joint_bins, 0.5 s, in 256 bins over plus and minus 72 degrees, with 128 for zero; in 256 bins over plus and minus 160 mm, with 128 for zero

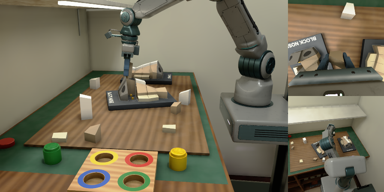R joints -46 37 -61 98 37 60 -34, 590 19 99, 12 -3 -99, 12 -99 5, 44. Torso joints 390. Base. Camera 372 1103 334, 13 -95 -30, -99 -13 0

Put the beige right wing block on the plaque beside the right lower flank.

104 123 127 121 119 146 143 80 128 128 128 128
